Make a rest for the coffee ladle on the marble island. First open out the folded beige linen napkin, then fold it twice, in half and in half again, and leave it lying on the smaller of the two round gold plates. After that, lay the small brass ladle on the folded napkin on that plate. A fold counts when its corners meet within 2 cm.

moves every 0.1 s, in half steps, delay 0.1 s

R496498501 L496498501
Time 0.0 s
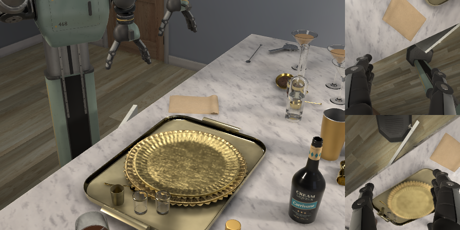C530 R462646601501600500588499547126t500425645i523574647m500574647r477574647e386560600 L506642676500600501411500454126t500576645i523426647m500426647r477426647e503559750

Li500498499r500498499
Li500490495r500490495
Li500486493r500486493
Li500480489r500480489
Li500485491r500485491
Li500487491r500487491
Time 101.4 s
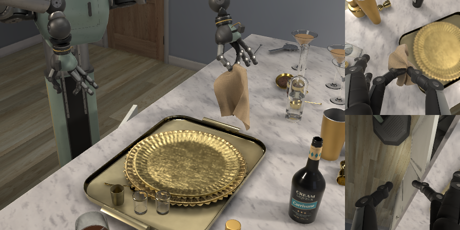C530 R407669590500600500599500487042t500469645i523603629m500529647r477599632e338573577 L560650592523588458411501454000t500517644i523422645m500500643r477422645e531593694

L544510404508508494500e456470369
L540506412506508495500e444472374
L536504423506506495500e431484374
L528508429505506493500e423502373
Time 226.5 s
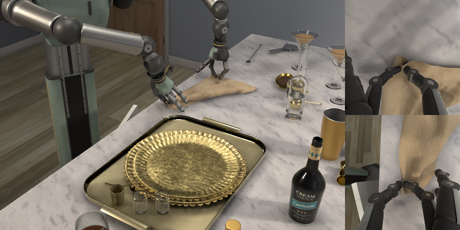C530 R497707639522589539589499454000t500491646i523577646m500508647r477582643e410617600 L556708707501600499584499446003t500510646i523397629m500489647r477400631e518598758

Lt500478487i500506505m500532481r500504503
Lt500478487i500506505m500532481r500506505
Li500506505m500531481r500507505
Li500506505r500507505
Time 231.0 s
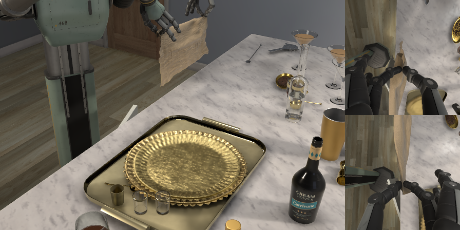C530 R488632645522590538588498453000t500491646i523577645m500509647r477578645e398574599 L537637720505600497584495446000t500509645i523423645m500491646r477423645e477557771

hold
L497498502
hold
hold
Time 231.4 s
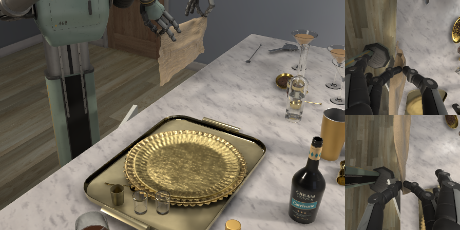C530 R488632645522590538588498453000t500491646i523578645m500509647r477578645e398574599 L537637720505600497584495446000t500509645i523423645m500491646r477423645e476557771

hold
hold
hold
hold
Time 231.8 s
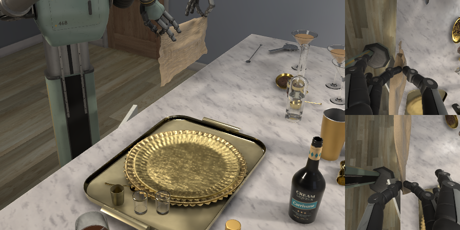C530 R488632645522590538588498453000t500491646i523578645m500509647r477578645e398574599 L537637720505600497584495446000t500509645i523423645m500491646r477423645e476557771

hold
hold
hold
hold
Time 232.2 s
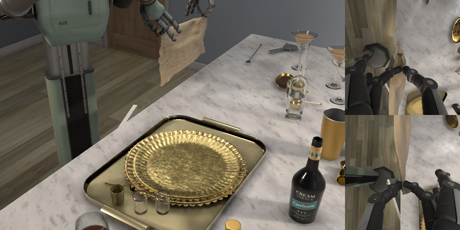C530 R488632645522590538588498453000t500491646i523578645m500509647r477578645e398574599 L537637720505600497584495446000t500509645i523423645m500491646r477423645e476557771

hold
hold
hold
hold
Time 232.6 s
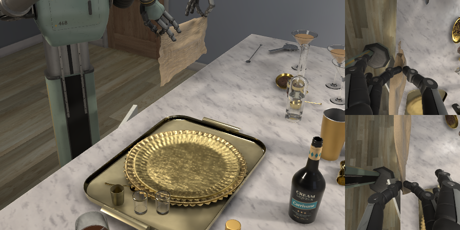C530 R488632645522590538588498453000t500491646i523578645m500509647r477578645e398574599 L537637720505600497584495446000t500509645i523423645m500491646r477423645e476557771

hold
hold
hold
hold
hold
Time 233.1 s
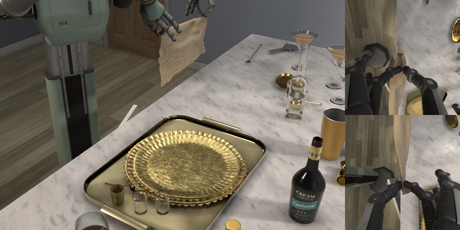C530 R488632645522590538588498453000t500491646i523578645m500509647r477578645e398574599 L537637720505600497584495446000t500509645i523423645m500491646r477423645e476557771

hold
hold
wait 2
R513498490497500492500 L513498490499500498500
R531498478493498485500 L533498477496500495500
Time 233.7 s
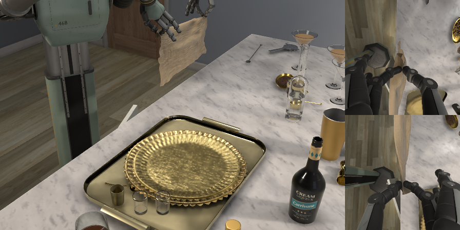C530 R489632645523590538588497453000t500491646i523578645m500509647r477578645e398574599 L537637720505600497584494446000t500509645i523423645m500491646r477423645e478557770

R553500464491498479500 L554500462494500492500
R571502454488500471500 L570500453491500489500
R577502449487500467500 L578500447492500486500
R576504448487500467500t500516493m500478489 L579502445490500485500
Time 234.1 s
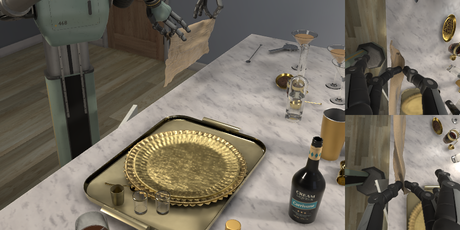C530 R502632636538587531587478455000t500491646i523578645m500509647r477578645e400577599 L551638711511599492584487447000t500509645i523423645m500491646r477423645e488559765

R574506449488500469500t500518491m500475487 L579504445490500485500
R571510454489498470500t500520490m500472485e515524503 L579508448489500483500
R571516454489498470500t500522488m500469482e517530502 L577514449488500481500
R563526458492500473500t500524487m500466479e517538499 L568524457490500485500
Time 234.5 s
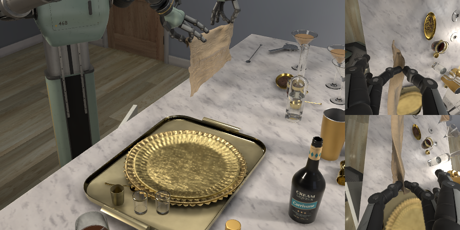C530 R520634625557579525580455459000t500491646i523578645m500509647r477578645e403582599 L569640699522596485581474448000t500509645i523423645m500491646r477423645e499563760

R523550484498500491500t500525486m500465478 L523548484498500494500
R479572512505500506500 L477572513502500503500
R454576529508500514500t500522488m500468481r500499500 L449576530505500506500
R448574531508500517500t500516492i500498500m500476488 L437576537507500509500
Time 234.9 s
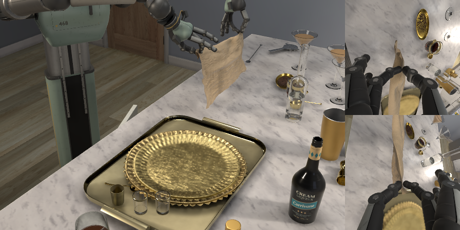C530 R523647622559577525578453459000t500491646i523578645m500509647r477578645e404590596 L573652697523596484581472448000t500509645i523423645m500491646r477423645e503569761

R451572531508500519500t500513494i500499500m500481491r500499500 L436572538506500511500
R454572529507502522500e510524503 L438574538506500511500
R457570529508500519500e511524504 L441572539507500512500
R455572530508500519500i500501500r500501500e510530503 L441572539509500511500
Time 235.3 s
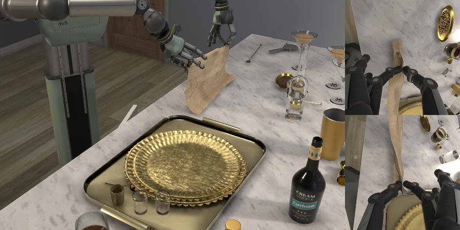C530 R513663629548583530584467456000t500491646i523576645m500509647r477576645e404596594 L559669705516598489583481447000t500509645i523423645m500491646r477423645e501571765

R452574530509500521500e510534503 L437572540509500511500
R449572530509500521500 L434568539507502509500
R448568531505500519500 L429562543506502511500
R448562534502500516500 L428554547505500509500
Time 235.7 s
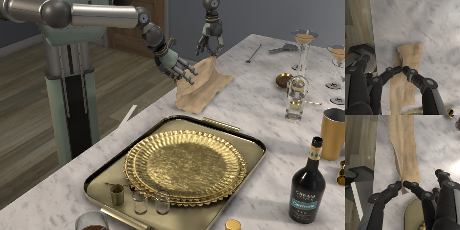C530 R503680635535587535587483454000t500491646i523577645m500509647r477578645e405604594 L546685714508600495583490446000t500509645i523423645m500491646r477423645e500572766

R448558534504500515500 L424548549505500506500
R446558532503500513500 L422546549505500506500
R449560532503500513500e499530498 L426548545505500506500
R455560527503500510500e501530502 L437550540505500506500e502512506
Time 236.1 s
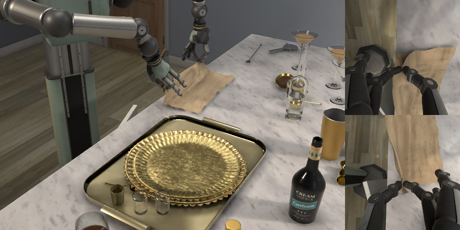C530 R492693642525590537589494454000t500491646i523577645m500509647r477578645e404611593 L530696724502600498584497446000t500509645i523423645m500491646r477423645e496572769

R472552517502500506500e505528503 L461546525
R491540505t500514493m500479490e508524507 L486538511
R497526502t500513494m500481491e505518506 L494524502
R498504501 L497504500
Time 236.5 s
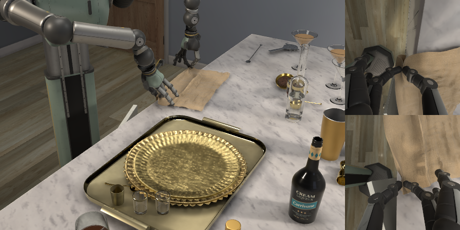C530 R488704645521590538589498454000t500491646i523577645m500509647r477578645e405616593 L523706729500600500584500446000t500509645i523423645m500491646r477423645e499575769

hold
hold
hold
L500498500
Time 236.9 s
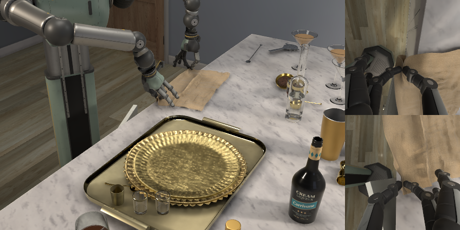C530 R488704645522590538589498454000t500491646i523577645m500509647r477578645e405616593 L523706728500600500584500446000t500509645i523423645m500491646r477423645e499575769

R502498499 L502500499
hold
hold
hold
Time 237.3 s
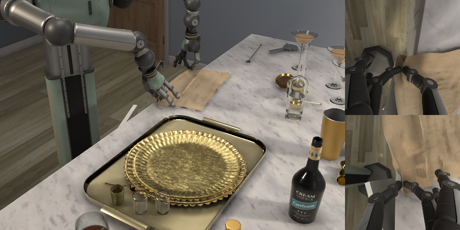C530 R488704645522590538589498454000t500491646i523577645m500509647r477578645e405616593 L523706728500600500584500446000t500509645i523423645m500491646r477423645e500575769

hold
R500500500500502500500 L511502491
R503502500 L525506483
R508502497 L535506477
R512500493 L539502475
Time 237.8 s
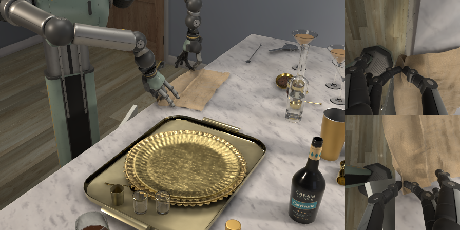C530 R489705645522590538588498453000t500491646i523577645m500509647r477578645e406616594 L527707726500600500584500446000t500509645i523423645m500491646r477423645e503578767

R511498491 L541498471
R511498491 L540496473
R511498491502500499500 L540496473
R511498491 L542498472
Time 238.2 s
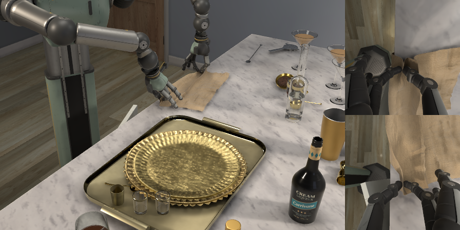C530 R492705643522590538588498453000t500491646i523577645m500509647r477578645e407616596 L537707720500600500584500446000t500509645i523423645m500491646r477423645e509582764

R511500491500500497500 L542498472
R509500493 L540498473
R508498494500500497500 L533498477
R506498495 L526496482
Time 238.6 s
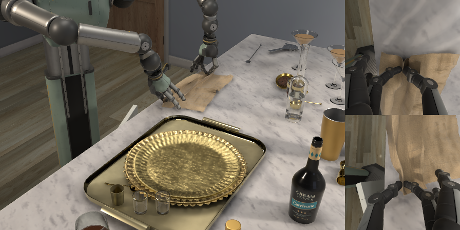C530 R495705641523589538588497453000t500491646i523577645m500509647r477578645e408617597 L546707714500600500584500446000t500509645i523423645m500491646r477423645e514587760

L514496489
R497498500
hold
hold
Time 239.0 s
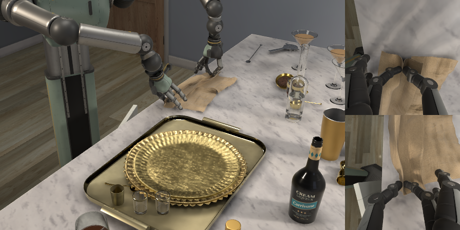C530 R496705640524589539588497453000t500491646i523577645m500509647r477578645e408617597 L549707712500600500584500446000t500509645i523423645m500491646r477423645e515589759

hold
L498498501
Lt500484491i500495498m500524486r500495498
L498500501t500499497i500487493m500507496r500484492
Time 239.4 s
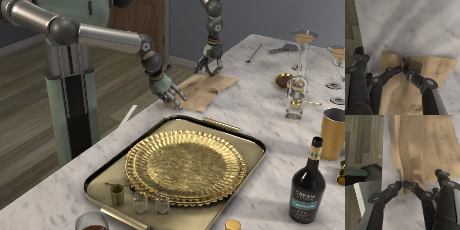C530 R496705640524589539588497453000t500491646i523577645m500509647r477578645e408617597 L549707712500600500584500446000t500509645i523423645m500491646r477422645e515589759

Lt500511500i500479487m500491501r500485491
Lt500514500m500487501r500487491
Lt500514501i500488491m500485502r500490492
Lt500507501i500493494m500493501r500490492
